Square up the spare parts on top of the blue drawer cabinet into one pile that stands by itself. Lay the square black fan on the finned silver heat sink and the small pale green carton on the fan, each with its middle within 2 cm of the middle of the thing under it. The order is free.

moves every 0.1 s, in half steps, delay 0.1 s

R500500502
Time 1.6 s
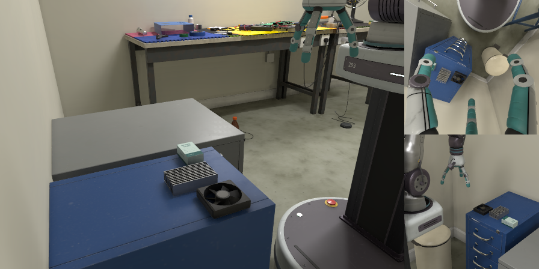C524 R555522400500600500541500409119t500431623i559534623m441534623e593428423

R492506497500504500500
R479514489500508500500
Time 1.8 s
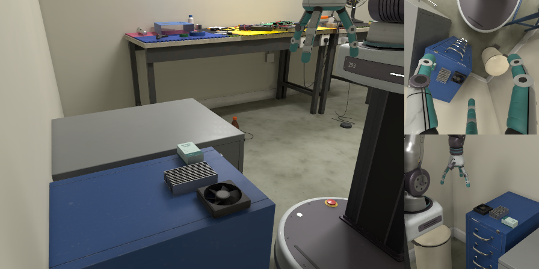C524 R555523400500600500540500408119t500431623i559534623m441534623e593429422

R462528479500516500500
R448540469500524500500
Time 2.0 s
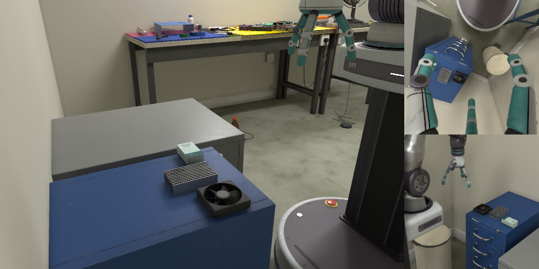C524 R551525398500600500536500407119t500431623i559534623m441534623e588430420

R439548461500532500500
R437548461500536502500
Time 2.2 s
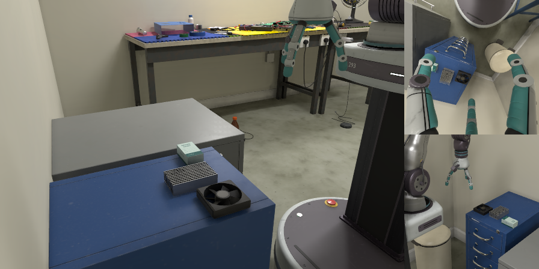C524 R545530394501600501525500403119t500431623i559534623m441534623e581434415

R441546462498538502500
R442544464498538502500
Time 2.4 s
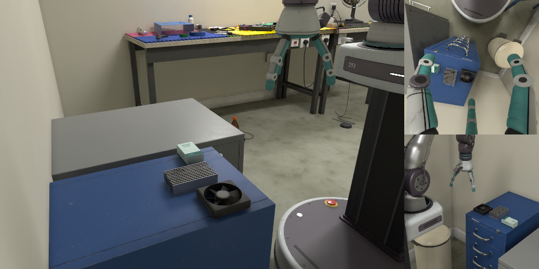C524 R539535390501600501512501401119t500431623i559534623m441534623e575439411

R444544466498538502500
R446542466498540502500
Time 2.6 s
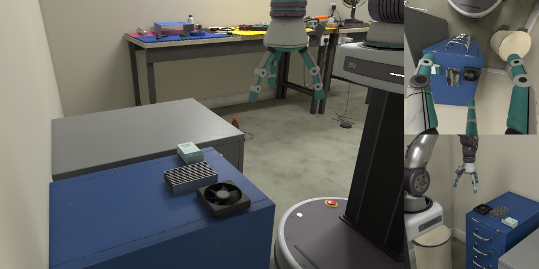C524 R533540386501600501498501400119t500431623i559534623m441534623e569444408

R446542466500540502500
R446542466500538502500
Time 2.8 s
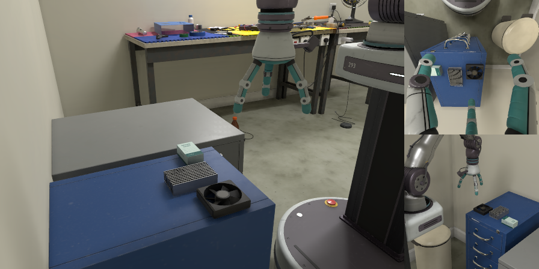C524 R527545382501600501484501401119t500431623i559534623m441534623e565450405

R446546466498538502500
R446548465498538502500
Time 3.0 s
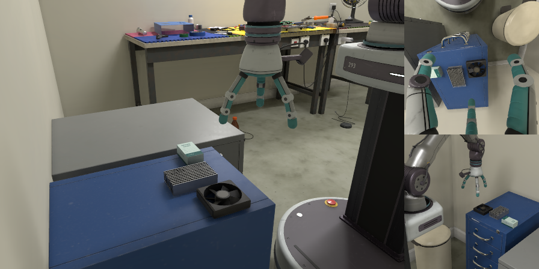C524 R522550379501600501470501404119t500431623i559534623m441534623e560456402

R444556464498538502500
R444568464498538502500
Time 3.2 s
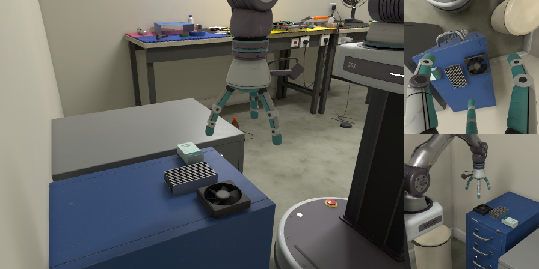C524 R516555375501600501458501409119t500431623i559534623m441534623e556464399

R452574469498532502500
R463572477498522502500
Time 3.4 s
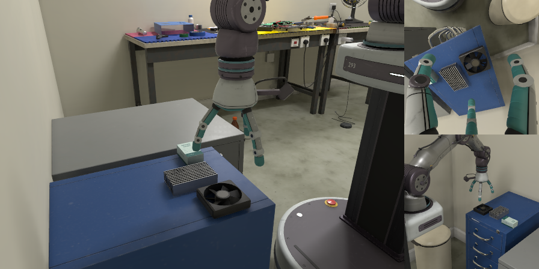C524 R511563372501600501447501415119t500431623i559534623m441534623e552475397

R478558487498512502500
R491540495
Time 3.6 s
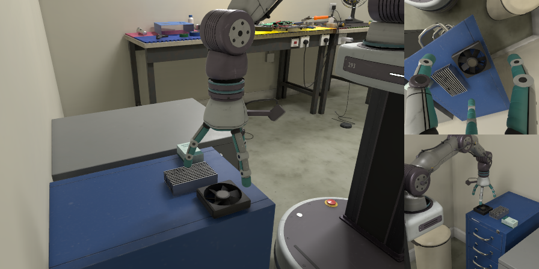C524 R508570370501600501443501418119t500431623i559534623m441534623e550483395

R496522499
hold
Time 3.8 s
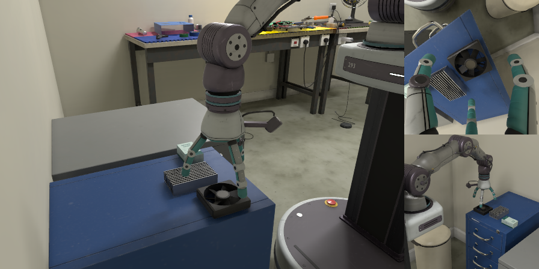C524 R508573370500600500442500418119t500431623i559534623m441534623e550485395

hold
hold
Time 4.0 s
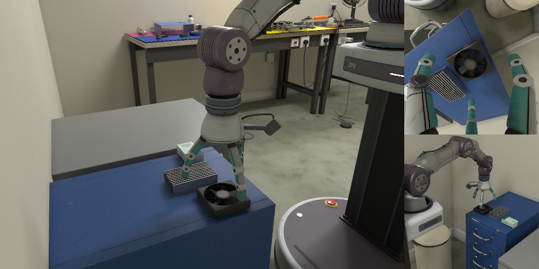C524 R507573370500600500442500418119t500431623i559534623m441534623e550485395

hold
R502498502
hold
R502496502
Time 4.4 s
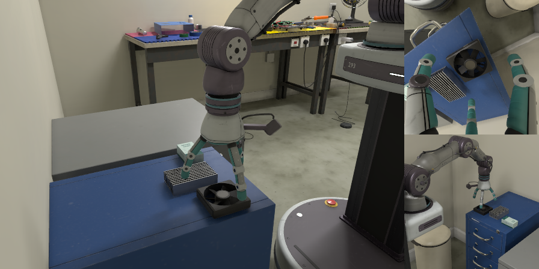C524 R508573370500600500442500418119t500431623i559534623m441534623e550485395

hold
hold
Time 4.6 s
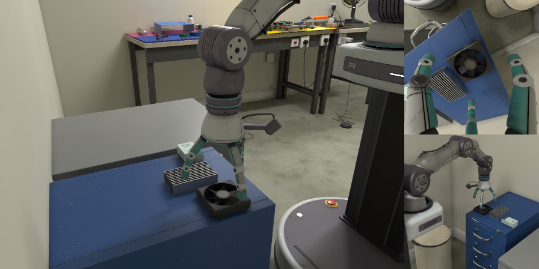C524 R508573370500600500442500418119t500431623i559534623m441534623e550485395

R502502502
R503514504
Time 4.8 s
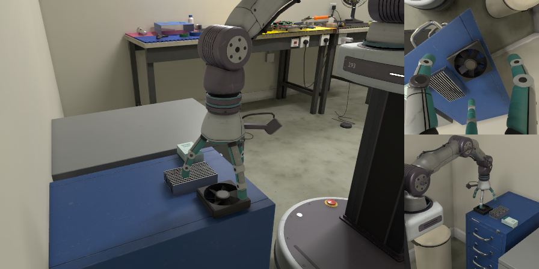C524 R508573370500600500442500418119t500431623i559534623m441534623e550485395

R505528505500502500500
R503542504
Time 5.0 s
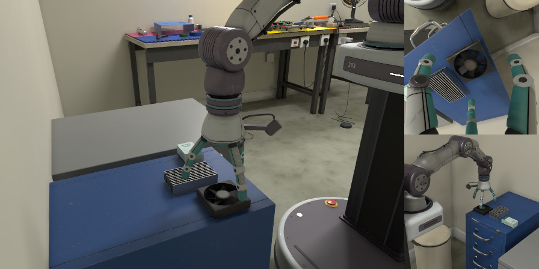C524 R508575370500600500442500418119t500431623i559534623m441534623e550487395

R502548502
R502540502
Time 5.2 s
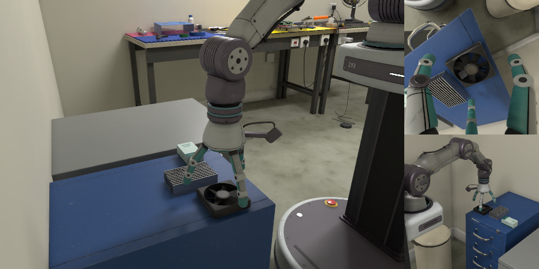C524 R508580370500600500442500419119t500431623i559534623m441534623e549491395

R502528502
hold
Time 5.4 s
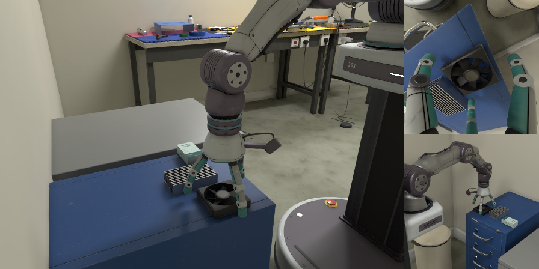C524 R508583370500600500442500419119t500431623i559534623m441534623e549493395

R500504502
hold
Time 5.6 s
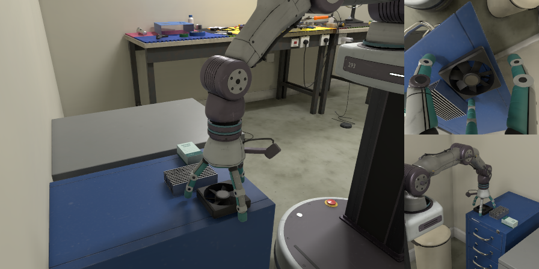C524 R508585370500600500442500419119t500431623i559534623m441534623e549494395

Rt500505500i495497500m505497500
Rt500512500i490494500m510494500
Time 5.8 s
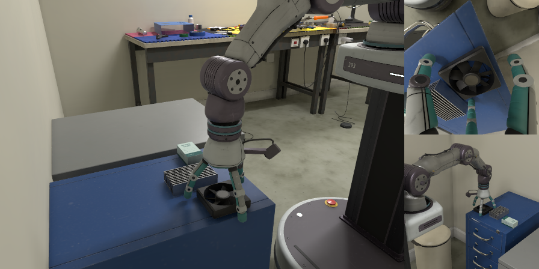C524 R508585370500600500442500419119t500432623i559534623m441534623e549494395

Ri490494500m510494500
Rt500509499i491495499m509495499
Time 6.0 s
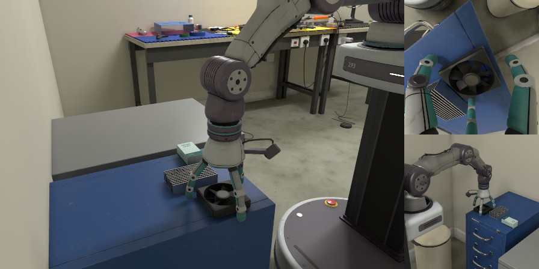C524 R508585370500600500442500419107t500440624i552530624m448530624e549494395

Rt500506500i491495500m509495500
Rt500506500i490494500m510494500
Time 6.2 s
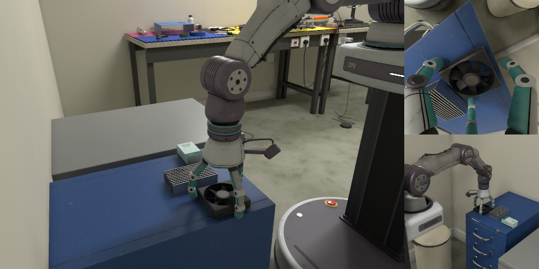C524 R508585370500600500442500419096t500445623i547527623m453527623e549494395

Rt500506500i496498500m504498500
Rt500494500i496498500m499501500
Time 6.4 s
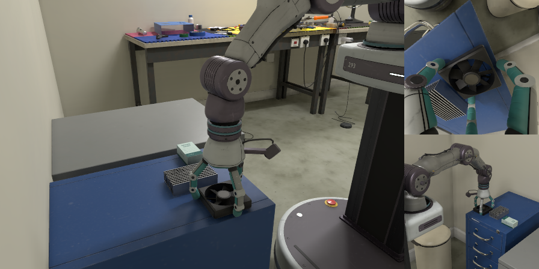C524 R508585370500600500442500419088t500446623i541524623m456525623e549494395

Rt500499500i497498500m504498500
Rt500505501i491495500m511493500
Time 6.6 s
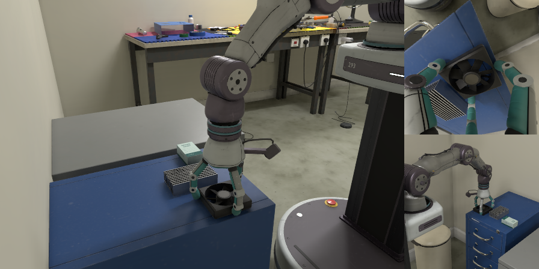C524 R508585370500600500442500419089t500444623i540523623m455526623e549494395

Rt500515500i484491498m519489498
Rt500515500i484491497m518489498
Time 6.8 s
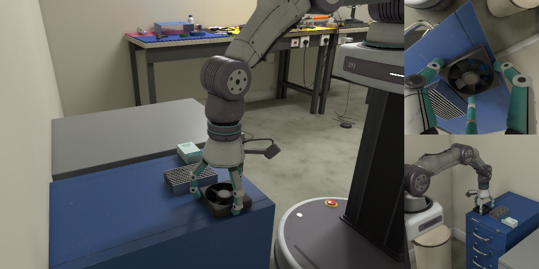C524 R508585370500600500442500419084t500446623i538522623m458524623e549494395

hold
hold
Ri486492498
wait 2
R502482502
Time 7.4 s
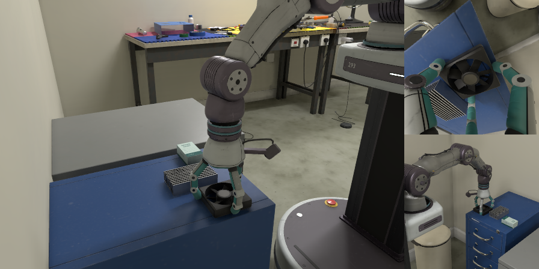C524 R508585370500600500442500419083t500446623i537521623m458524623e549494395

R500462502
R495438507
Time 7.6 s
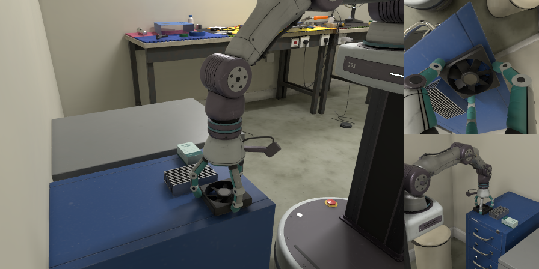C524 R508581370500600500442500419083t500446623i537521623m458524623e549491395

R487428518
R464442542500498500500
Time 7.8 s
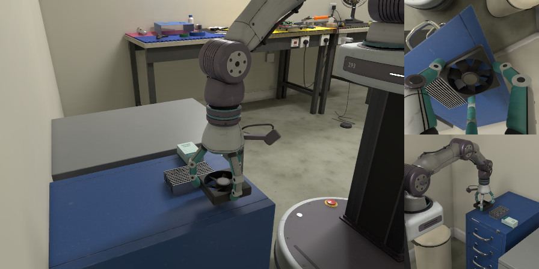C524 R507574372500600500442500419083t500446623i537521623m458524623e549485396

R441466563
R432490568500498502500
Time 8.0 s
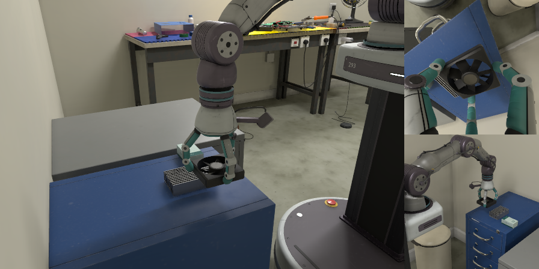C524 R501570378500600500443500418083t500446623i537521623m458524623e547485400

R441504561
R460516541
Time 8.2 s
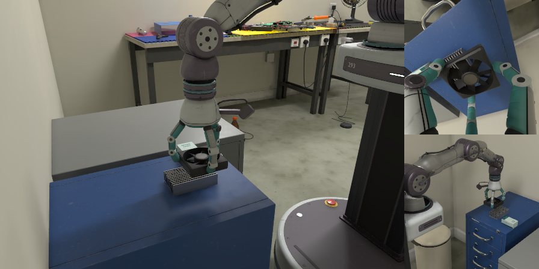C524 R495571384499600500443499418083t500446623i537521623m458524623e544490404

R479520523
R492514511
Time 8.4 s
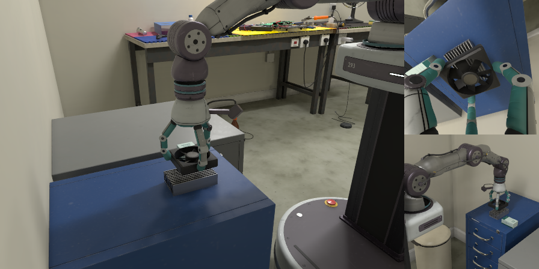C524 R492573387499600500443499418083t500446623i537521623m458524623e543494406

hold
hold
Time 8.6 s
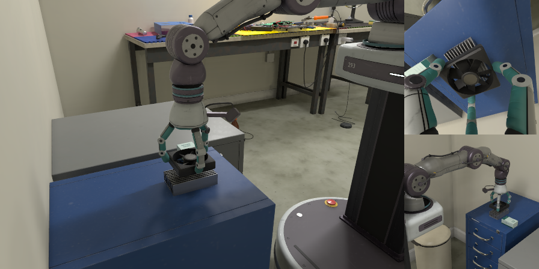C524 R492574388499600500443499418083t500446623i537521623m458524623e543495406

hold
R500510500
R500522500
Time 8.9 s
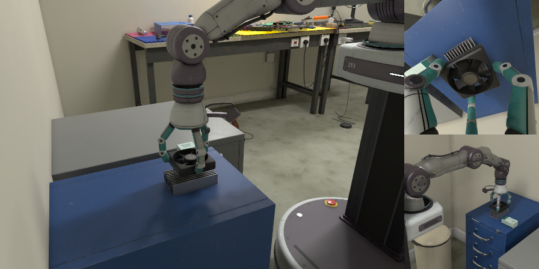C524 R492574387499600500443499418083t500446623i537521623m458524623e543495406

R500524502
R502516502t500510501i489494499m513492500
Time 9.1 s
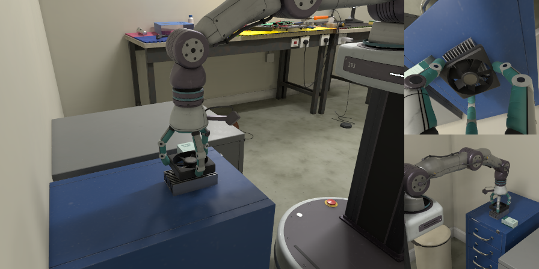C524 R492577387499600500443499418083t500446623i537521623m458524623e543498406

R502508502t500503500i496498500m504497500
Rt500499500i501501500m499501500
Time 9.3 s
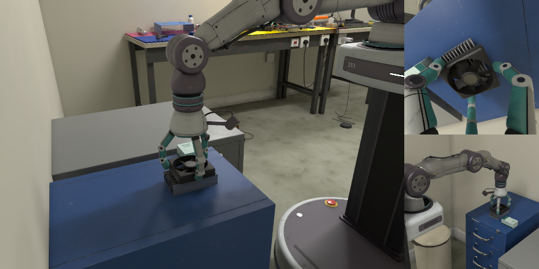C524 R492578387499600500443499418084t500446623i537522623m458524623e543499406

Rt500497500i503502500m497502500
Rt500495500i504502500m496502500
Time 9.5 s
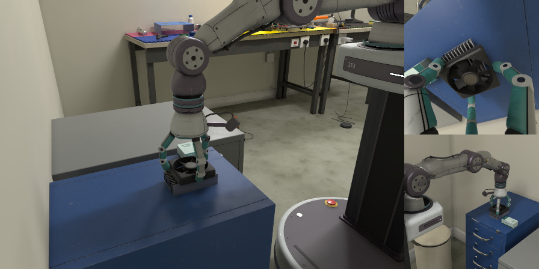C524 R492578387499600500443499418089t500443623i539523623m456526623e543499406

Rt500492500i515509500m490506500
Rt500496500i513507500m492505500
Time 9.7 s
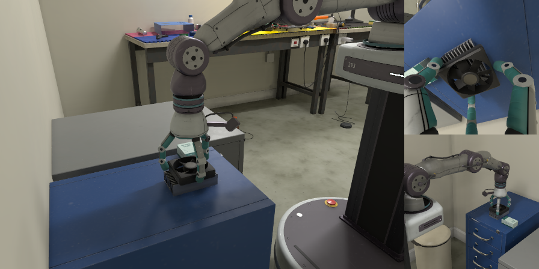C524 R492578387499600500443499418096t500440623i543525624m453527623e543499406

Rt500499500m495503500
Rt500502500i502501499
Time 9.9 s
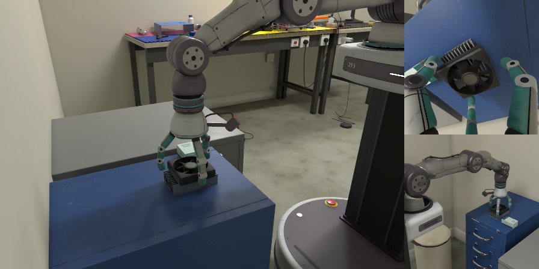C524 R492578387499600500443499418108t500438623i552530623m448530623e543499406

hold
Rt500501500
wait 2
R500484502
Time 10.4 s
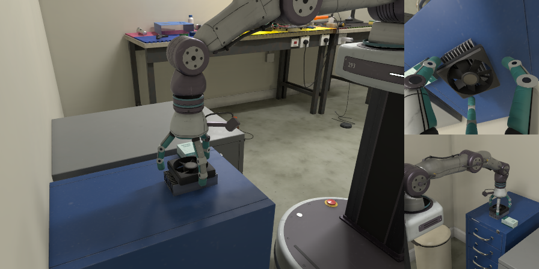C524 R492578387499600500443499418106t500440623i551530623m448530623e543499406

R500468502500496500500t500506500i494497500m505497500
R501454508500486500500t500512500i489494500m510494500
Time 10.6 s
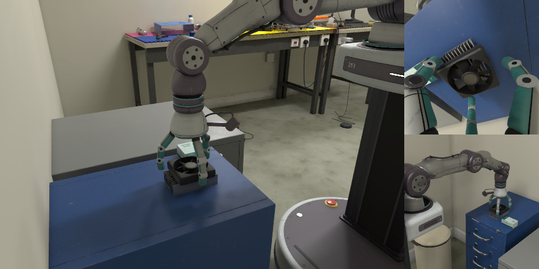C524 R492576387499600500443499418106t500440623i551530623m448530623e543497406

R502450516500474500500i489494500m510494500
R500458526500468500500t500508500i495497500m508495500
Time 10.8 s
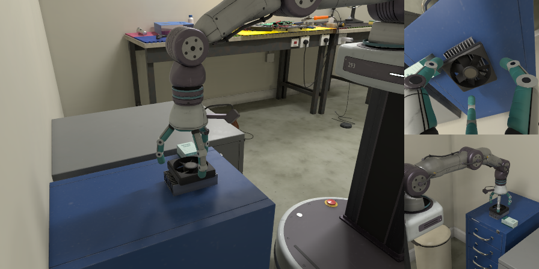C524 R492572388499600500449499414091t500448623i545526623m454526623e543491407

R499474534500466498500t500505500i497498500m504498500
R497488540500466498500t500495500i496498500m503498500
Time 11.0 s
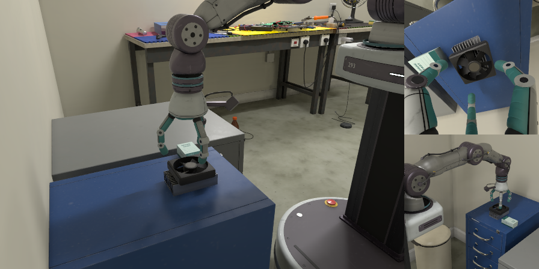C524 R492568391499600500459499409082t500452623i541524623m459524623e543488409

R496494542500464500500t500500501i489494500m509495500
R499498540500464500500t500502500i499500500m501500500
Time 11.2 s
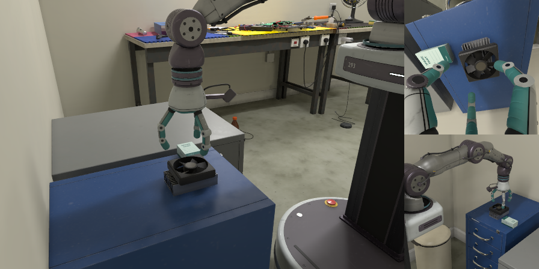C524 R491567395499600500471500404080t500451623i539523623m460523623e542486411

R499498540500466500500t500506500i496498500m505497500
R499500538500466500500t500502499i505503500m497502499
